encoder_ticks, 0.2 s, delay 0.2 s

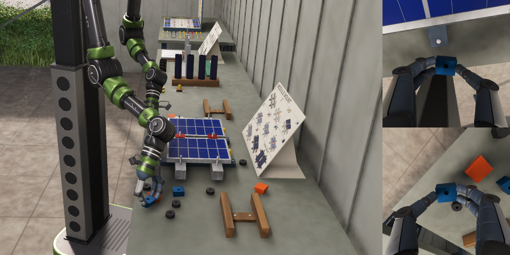R joints 29 7 70 -42 -71 -90, 431 -493 60, 3 -2 -100, 29 96 -1, 34, tips 0 -25 145, 12 26 146, -12 26 146. L joints -45 -26 101 33 -46 125, 232 10 61, 2 -1 -100, 12 -99 1, 34, tips 0 25 144, 12 -26 146, -12 -26 146. Torso joints 837. Base. Camera 888 -1573 845, -26 87 -41, 95 31 5
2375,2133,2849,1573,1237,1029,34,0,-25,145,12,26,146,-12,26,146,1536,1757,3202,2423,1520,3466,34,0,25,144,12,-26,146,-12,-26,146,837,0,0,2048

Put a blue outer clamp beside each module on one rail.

2310,2072,3028,1679,925,1506,19,0,-3,136,12,8,140,-12,8,140,1728,1756,3288,2522,1063,2796,19,0,3,136,12,-7,140,-12,-7,140,837,0,0,2048
